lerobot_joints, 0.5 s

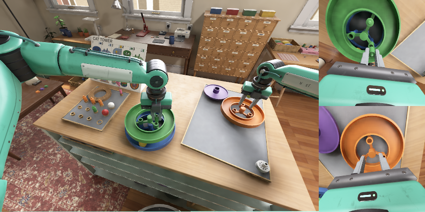R joints 95 61 -104 85 -87 80 -130, 628 -462 71, 1 1 -100, -44 -90 -2, 42. L joints 104 20 -103 109 100 -78 86, 490 10 134, 0 1 -100, 0 -100 -1, 17. Torso joints 627. Base. Camera 137 -2 560, 70 0 -71, 0 -100 0
{"right_j1.pos": 94.8, "right_j2.pos": 61.3, "right_j3.pos": -103.6, "right_j4.pos": 85.4, "right_j5.pos": -86.6, "right_j6.pos": 79.9, "right_j7.pos": -130.2, "right_grip.pos": 38, "left_j1.pos": 104.3, "left_j2.pos": 20.3, "left_j3.pos": -103.3, "left_j4.pos": 109.2, "left_j5.pos": 99.7, "left_j6.pos": -78.2, "left_j7.pos": 86.4, "left_grip.pos": 16, "t1.pos": 627.4, "forward.pos": 0.0, "left.pos": 0.0, "turn_left.pos": 0.0}

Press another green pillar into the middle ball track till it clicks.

{"right_j1.pos": 94.8, "right_j2.pos": 61.3, "right_j3.pos": -103.6, "right_j4.pos": 85.4, "right_j5.pos": -86.6, "right_j6.pos": 80.0, "right_j7.pos": -130.2, "right_grip.pos": 38, "left_j1.pos": 104.4, "left_j2.pos": 20.6, "left_j3.pos": -103.3, "left_j4.pos": 109.4, "left_j5.pos": 99.7, "left_j6.pos": -78.3, "left_j7.pos": 86.3, "left_grip.pos": 0, "t1.pos": 627.4, "forward.pos": 0.1, "left.pos": 0.0, "turn_left.pos": 0.0}
